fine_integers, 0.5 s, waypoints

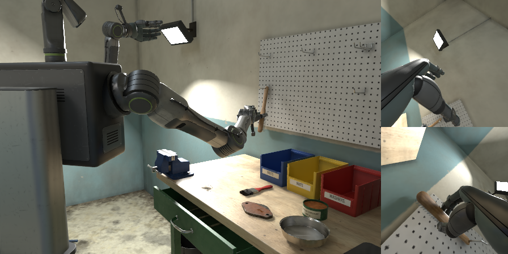R 937 -629 448, 71 -70 4, 70 70 -14, 26, tips 17 33 148, 27 76 149, 7 77 149, -12 51 66, -26 50 60. L 686 -114 919, 40 -91 13, -92 -40 1, 114, tips 18 13 147, 25 -124 148, 5 -124 149, -15 -125 145, -33 -123 122. Camera -719 -618 672, 96 23 -18, 24 -97 -1
93744,-62911,44815,4885,14936,-7274,2553,1718,3313,14814,2746,7601,14931,733,7690,14870,-1189,5128,6635,-2604,4962,6027,68569,-11446,91936,13914,-8956,15784,11420,1790,1258,14702,2509,-12407,14843,476,-12448,14911,-1495,-12530,14465,-3344,-12295,12239

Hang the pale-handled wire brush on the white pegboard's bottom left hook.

93718,-62960,44687,4905,15011,-7269,3907,1816,2529,14810,2761,8471,14940,736,8535,14852,-1189,4927,6935,-2604,4762,6227,68585,-11457,91941,13905,-8958,15792,11420,1790,1258,14702,2509,-12407,14843,476,-12448,14911,-1495,-12530,14465,-3344,-12295,12239
